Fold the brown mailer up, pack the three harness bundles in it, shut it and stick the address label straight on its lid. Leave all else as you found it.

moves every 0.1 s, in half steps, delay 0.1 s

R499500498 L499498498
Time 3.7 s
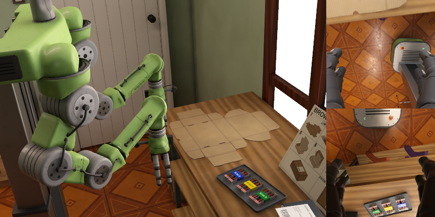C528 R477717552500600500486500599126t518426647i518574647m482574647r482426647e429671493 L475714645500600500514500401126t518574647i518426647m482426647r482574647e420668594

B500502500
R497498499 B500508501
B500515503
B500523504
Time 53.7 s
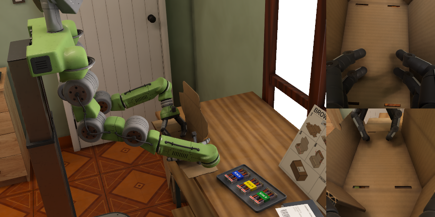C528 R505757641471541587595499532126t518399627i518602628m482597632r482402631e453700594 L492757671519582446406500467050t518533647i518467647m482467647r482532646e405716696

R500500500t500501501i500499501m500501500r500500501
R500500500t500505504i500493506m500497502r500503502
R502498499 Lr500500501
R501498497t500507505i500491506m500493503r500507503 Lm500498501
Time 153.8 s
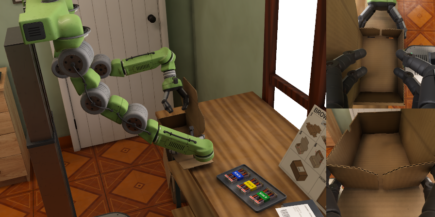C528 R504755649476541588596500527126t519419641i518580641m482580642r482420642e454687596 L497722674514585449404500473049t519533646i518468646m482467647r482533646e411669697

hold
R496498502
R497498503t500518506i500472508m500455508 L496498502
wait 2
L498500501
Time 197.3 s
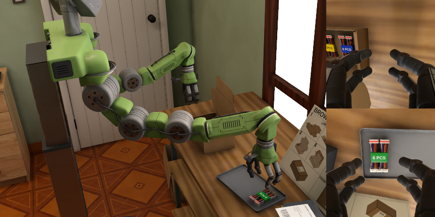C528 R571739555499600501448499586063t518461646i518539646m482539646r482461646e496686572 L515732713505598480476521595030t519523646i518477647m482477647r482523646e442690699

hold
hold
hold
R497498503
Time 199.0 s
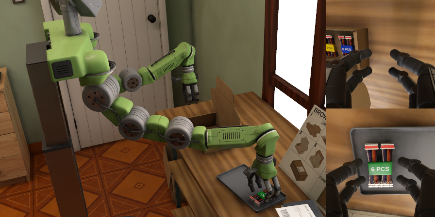C528 R570757555500600500452500588060t518462646i518538647m482538646r482463647e495693572 L515732713505598480476521595030t519523646i518477647m482477647r482523646e442690699

R498516501
hold
hold
Rt500503501i500497500m500497501r500503500
Rt500508501i500491500m500492501r500509500
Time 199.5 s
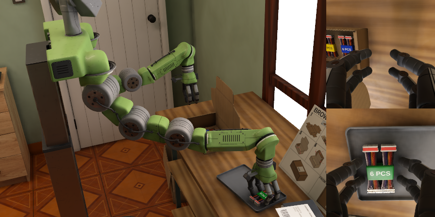C528 R571760555500600500452500588060t518462646i518538647m482538646r482463647e495694572 L515732713505598480476521595030t519523646i518477647m482477647r482523646e442690699

Rt500512500i500488500m500488500r500512500
Rt500503499i500495499m500495499r500505499
Rt500507498i500488497m500488497r500511497
Rt500512496i500480494m500480494r500519494
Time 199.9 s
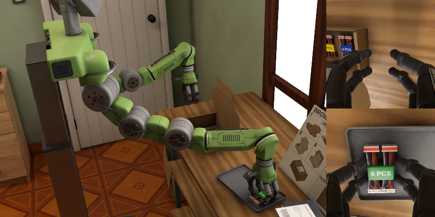C528 R571760555500600500452500588050t518467647i518533647m482533647r482468647e495694572 L515732713505598480476521595030t519523646i518477647m482477647r482523646e442690699

Rt500514496i500479494m500479494r500521494
Ri500480495m500480495
hold
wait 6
R496496500e503508501 Le503498501
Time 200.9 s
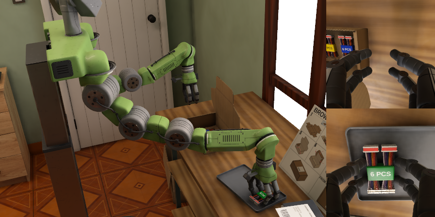C528 R571760555500600500452500588048t518468646i518532646m482532646r482468646e495694572 L515732713505598480476521595030t519523646i518477647m482477647r482523646e442690699

Re503508501
hold
hold
R498472501
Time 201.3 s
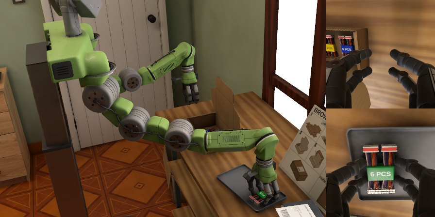C528 R570760555500600500452500588048t518468646i518532646m482532646r482468646e495695572 L515732713505598480476521595030t519523646i518477647m482477647r482523646e442690699

R496442502
R494414507
R489404518500502500500
R478418548500506500500e489484525
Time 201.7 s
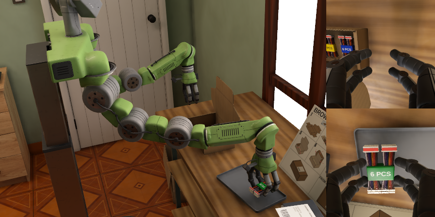C528 R570744556501600500453500588048t518468646i518532646m482532646r482468646e494690573 L515732713505598480476521595030t519523646i518477647m482477647r482523646e442690699

R465446578501508502500e480504538
R457472597499510503500e489506525 Le505506502
R456486604499512503500
R455492607501512502500
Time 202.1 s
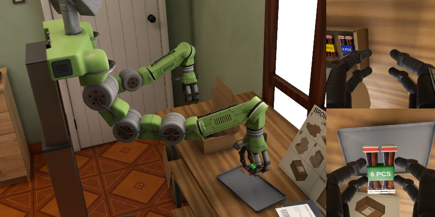C528 R562736575501600499459501591048t518468646i518532646m482532646r482468646e487693582 L515732713505598480476521595030t519523646i518477647m482477647r482523646e442690699

R455492607503510501500
R454492605501510502500
R452492606501512502500
R454492605501512502500
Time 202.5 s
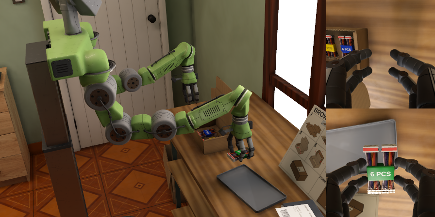C528 R553734597501600499467501594048t518468646i518532646m482532646r482468646e479693592 L515732713505598480476521595030t519523646i518477647m482477647r482523646e442690699

R456494604501512502500
R457494608501510502500
R459494607503508501500
R464496607
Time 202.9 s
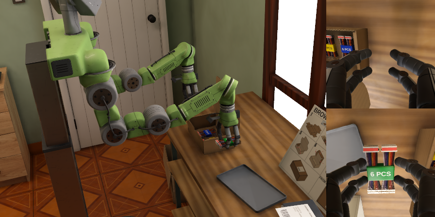C528 R545733620501600499474501597048t518468646i518532646m482532646r482468646e472691601 L515732713505598480476521595030t519523646i518477647m482477647r482523646e442690699

R468498607501502502500
R474498609
R474498609
R474498609
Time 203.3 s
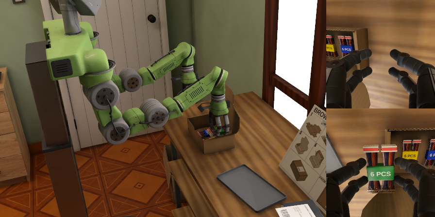C528 R539733644500600499475501597048t518468646i518532646m482532646r482468646e472689611 L515732713505598480476521595030t519523646i518477647m482477647r482523646e442690699

R474500607
R476508601
R478522590
R483550559
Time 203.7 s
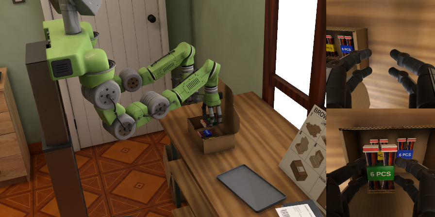C528 R534735666500600499475501597048t518468646i518532646m482532646r482468646e473686621 L515732713505598480476521595030t519523646i518477647m482477647r482523646e442690699

R492574526
R497574503
R498562496
R498548496
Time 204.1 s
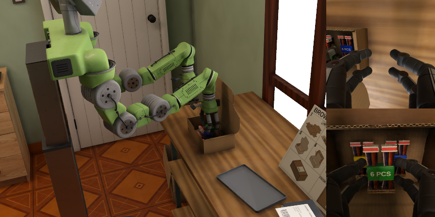C528 R533750670499600499475501597048t518468646i518532646m482532646r482468646e472693623 L515732713505598480476521595030t519523646i518477647m482477647r482523646e442690699

R498536496
R498518496
Rt500510498i500485497m500485497r500516497
Rt500503499i500495499m500495499r500505499
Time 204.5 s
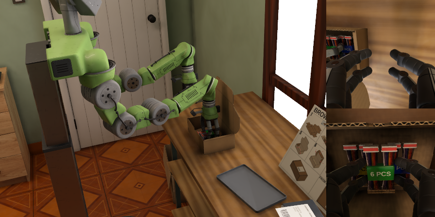C528 R533755669500600500475500597048t518468646i518532646m482532646r482468646e472696622 L515732713505598480476521595030t519523646i518477647m482477647r482523646e442690699

Rt500499500i500501500m500501500r500499500
R499500498t500499500i500501500m500501500r500499500
Rt500498500i500502500m500502500r500498500
Rt500498500i500502500m500502500r500498500
Rt500495500i500504500m500504500r500495500
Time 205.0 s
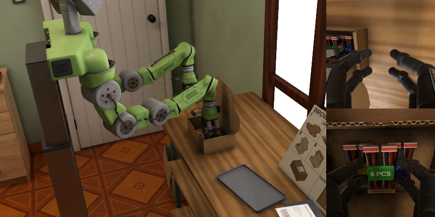C528 R533755669500600500475500597053t518465646i518535646m482535646r482466646e472696622 L515732713505598480476521595030t519523646i518477647m482477647r482523646e442690699

Rt500496500i500504500r500496500
Rm500503500
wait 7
R498498496
hold
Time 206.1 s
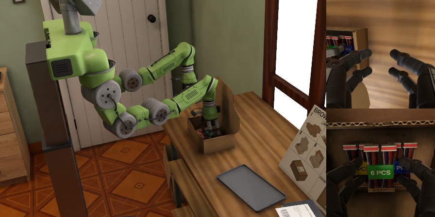C528 R533755669500600500475500597061t518462646i518538646m482538646r482462646e472696622 L515732713505598480476521595030t519523646i518477647m482477647r482523646e442690699

hold
hold
R499494498 L499494498
R499482498e503486501 L499480498e503484501
R499468498e502472499 L499466498e503468501
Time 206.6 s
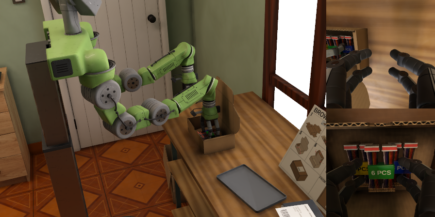C528 R533755669500600500475500597061t518462646i518538646m482538646r482462646e472695622 L515731713505598480476521595030t519523646i518477647m482477647r482523646e442689699

R499462498e502464499 L497462497e503462501
R497470497e502470499 L497470497e503470501
R497484497e503484501 L497484499
hold
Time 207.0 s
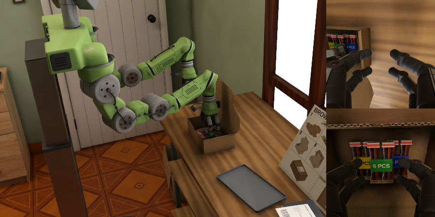C528 R533748669500600500475500597061t518462646i518538646m482538646r482462646e472689622 L515724713505598480476521595030t519523646i518477647m482477647r482523646e442683699

L499500498
hold
hold
R499472498 L498492496501508497500
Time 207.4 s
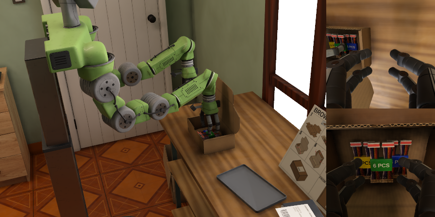C528 R533748669500600500475500597061t518462646i518538646m482538646r482462646e472689622 L515724713505598480476521595030t519523646i518477647m482477647r482523646e442683699

R498446496502500499500t500503500i500497500m500497500r500503500e505488502 L502488495501518497500e507488501
R502428486505494496500t500508500i500492500m500492500r500508500e504498500 L505484496502526495500e510482502
R506428475510484493500t500512500i500488500m500488500r500512500 L506482495504532494500e511482499
R511444466515478489500t500511500i500488500m500488500r500512500 L506480493504536494500
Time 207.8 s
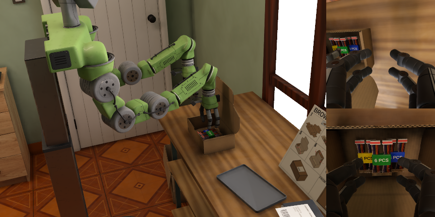C528 R534737668502600502472498596052t518467646i518534646m482534646r482466646e471688620 L516722713505598480491520597030t519523646i518477647m482477647r482523646e443680699

R514468458518474487500t500502500i500497500m500497500r500503500 L507480492503538492500
R514484454520470486500t500506499i500490498m500490498r500510498 L507482492501538493500
R517484455520470486500t500503500i500497500m500497500r500503500 L508478494501536493500
R515488456518472487500t500504499i500494499m500494499r500506499 L508480494503536492500
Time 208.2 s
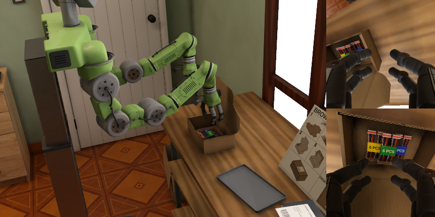C528 R537730660510598517452489587033t518475646i518524646m482524646r482476646e467694611 L518718712504598480519519596030t519523646i518477647m482477647r482523646e446678699

R516488458518472487500t500500501i500501501m500501501r500499501 L506480495503538492500
R515488456519472484500t500502500i500496500m500496500r500504500 L506480493504538494500
R515488456519472484500t500507498i500489497m500489497r500511497 L506478495504536494500
R515488456518470487500t500500501i500501500m500501500r500499500 L506480495503536492500
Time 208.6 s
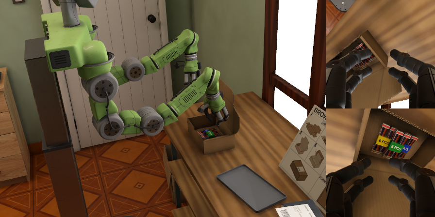C528 R541727651515593534434484573027t518478646i518521646m482521646r482479646e465699602 L520714711504598481546515588030t519523646i518477647m482477647r482523646e448676699

R516488458518470487500t500498501i500504501m500504501 L508480494501536493500
R516488458520472486500 L506482495502536495500
R516488458520472486500r500496501 L506480495503538492500
R516486458519472484500 L506480493503538492500
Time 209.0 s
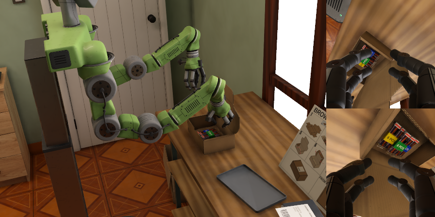C528 R545725642515585550418482554029t518477647i518522646m482522646r482478646e466701595 L522710710504598482569511572030t519523646i518477647m482477647r482523646e450674699

R515486456519470484500 L508478494503536492500
R515488456520470486500 L509480496501536493500
R516490458520472486500 L512482497501536493500
R518488458519472484500 L518482496504536494500
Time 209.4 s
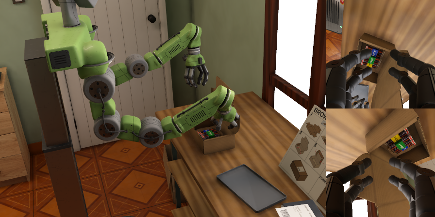C528 R548722633511575565407485533029t518477647i518522646m482522647r482477646e469701589 L524706709504598482586505550030t519523646i518477647m482477647r482523646e453672699

R518488458517472485500 L525482497504536494500
R516488458518472487500 L547486500502530495500
R516488459520472486500 L564492505502522495500
R530492469518472487500e524490485 L565498507500512496500e551462510
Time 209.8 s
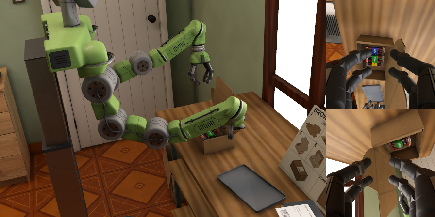C528 R552719625503565576401493510029t518477647i518522646m482522647r482477646e476697583 L533703709504598483596501528030t519523646i518477647m482477647r482523646e463669700

R540496481516476488500 L550502508
R541498503510484493500 L528500507
R535500519 L505498502501498497500
R519500518
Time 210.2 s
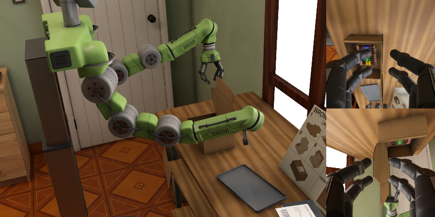C528 R561719623495556582400499495029t518477647i518522646m482522647r482477646e487692581 L543704710504598483597501524030t519523646i518477647m482477647r482523646e468663701

hold
L496498502
hold
hold
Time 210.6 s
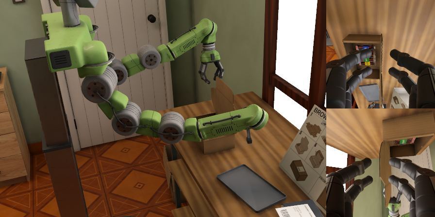C528 R562719624496557582400500495029t518477647i518522646m482522647r482477646e488692581 L542704710505598483597500525030t519523646i518477647m482477647r482523646e467664701

hold
hold
R495498503
L495498503
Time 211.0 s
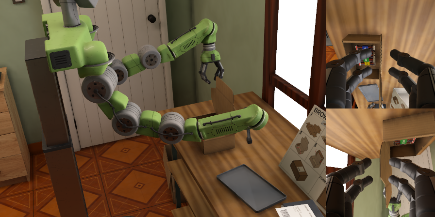C528 R562719624496557582400499496029t518477647i518522646m482522647r482477646e488692581 L542704710505598483597500525030t519523646i518477647m482477647r482523646e467664701

hold
hold
hold
R497506512t500505500i500495500m500495500r500505500 L497510497t500495500i500506500m500506500r500495500
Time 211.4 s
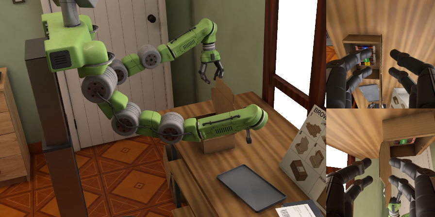C528 R562719624496557582400499496029t518477647i518522646m482522647r482477646e488692581 L542704710505598483597500525030t519523646i518477647m482477647r482523646e467664701

R495514527 L496522495
R492522535t500505500m500495500 L497532495t500495500i500506500m500506500
R493524536t500505500i500495500m500495500r500505500 L497536495t500495500i500506500m500506500r500495500
R493524536t500505500i500495500m500495500r500505500 L497534495t500495500i500506500m500506500r500495500
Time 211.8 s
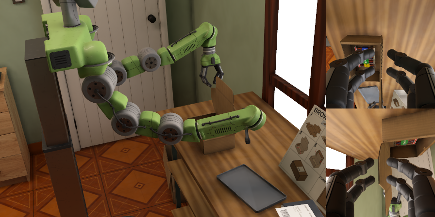C528 R561723631496557582400499496018t519483647i518517646m482517647r482482646e487695584 L542710709504598483597500525018t519517646i518483647m482483647r482518646e467669701

R491522533t500505500m500495500 L497528495t500495500i500506499m500506499r500495500
R489518525t500505500i500495500m500495500r500505500 L497522495t500495500i500506499m500506499r500495500
R489512518t500505500i500495500m500495500r500505500 L498518496t500495500i500506500m500506500r500495500
R492506510t500499500i500495500m500495500r500505500 Lt500495500r500495500
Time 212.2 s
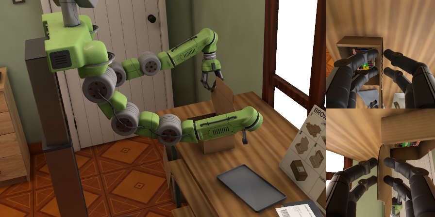C528 R560728636496557582400499496007t519489647i518512647m482511647r482488647e485698587 L542716708504598483597500525005t519511646i518490646m482490646r482512647e467673700

Rt500498500i500495500m500495500r500505500 Lt500495500i500505500m500505500r500495500
Ri500495500m500500499r500505500 L496498500t500499500i500505500m500505500r500495500
Ri500495500m500501500r500505500 L496498500500498500500t500501500i500501500m500501500r500495500
R494498501t500506498i500494497m500492497r500507497 L492500497500486500500t500490495i500514493m500514493r500486493
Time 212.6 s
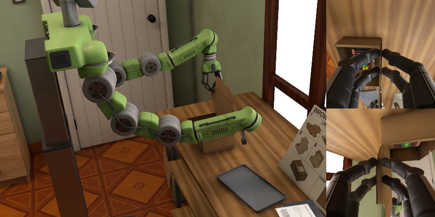C528 R560728637496557582400499496003t519487647i518506647m482510647r482492647e485698587 L542716708505598483597500525001t519510647i518493648m482493648r482509647e466673700

R489498501t500516493i500481489m500477489r500520489 L488500497500472500500t500479489i500527483m500527483r500474484
R487498500500504500500t500524487i500470479m500465479r500531479 L485498496500466500500t500472483i500536474m500537473r500465475
R488498499499512498500t500525485i500468476m500464475r500534475 L486498493500464500500i500535476r500467477
R484498499501524497500t500524486i500469477m500465476 L484498494501464497500t500474484i500534476
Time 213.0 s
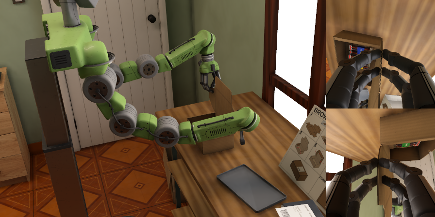C528 R558728637500557582400500500000t518491646i518504645m482506646r482494646e481700587 L540716707508598485588500547000t519507646i518495646m482494646r482506646e462675699

R480498500501532497500i500469478r500534476 L483498492500464496500m500536475
R477500502503534497500m500466477 L481498491500464496500t500475485
R478500504502534495500 L483498492500466496500
R480500505503530497500 L488500492498472496500
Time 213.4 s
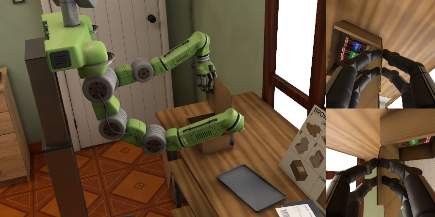C528 R555728637521556580403503524000t518491645i518503645m482506646r482494646e466710587 L537716706515598489573497568000t519507646i518495646m482494646r482506646e456679696

R485498505503524497500 L490500493498476496500
R486500504503520497500 L492500493498478496500
R487500506502520499500 L492500493499478498500
R487500506502522499500 L491500491499478498500
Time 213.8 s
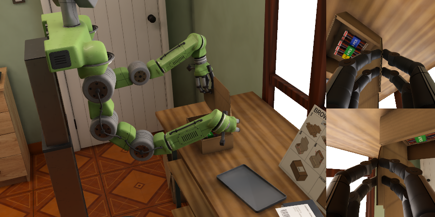C528 R552728637535555576408504540000t518491645i518503645m482506646r482494646e456714588 L536716705518598491560496580000t519507646i518495646m482494646r482506646e453681695

R487500506504522498500 L491500491498480496500
R487500506503520497500 L491500491498480496500
R488500508503520497500i500470479 L491500491498480496500
R488500508503520497500 L491500491500480496500
